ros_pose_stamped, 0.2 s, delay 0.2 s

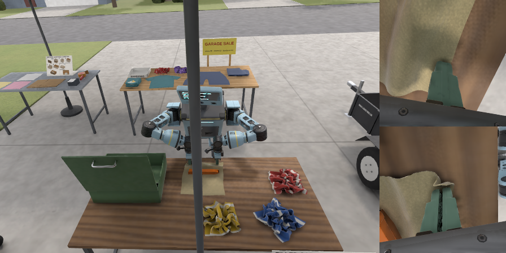R 395 -108 14, -1 0 -100, -100 -1 1, 2. L 395 107 14, 1 1 -100, -100 1 -1, 0. Base. Camera 1735 7 1265, -83 -6 -56, -4 100 -5
right_pose: {position: {x: 0.3950, y: -0.1085, z: 0.0139}, orientation: {x: 0.712, y: -0.702, z: 0.000, w: 0.003}}
right_gripper: {position: 0.0024}
left_pose: {position: {x: 0.3949, y: 0.1067, z: 0.0138}, orientation: {x: -0.702, y: 0.712, z: 0.000, w: 0.005}}
left_gripper: {position: 0.0000}
base: {forward: 0.0000, left: 0.0000, turn_left: 0.000}

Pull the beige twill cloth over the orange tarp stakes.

right_pose: {position: {x: 0.3958, y: -0.1089, z: 0.0109}, orientation: {x: 0.712, y: -0.703, z: 0.001, w: 0.004}}
right_gripper: {position: 0.0049}
left_pose: {position: {x: 0.3841, y: 0.1068, z: 0.0118}, orientation: {x: -0.702, y: 0.712, z: 0.001, w: 0.005}}
left_gripper: {position: 0.0014}
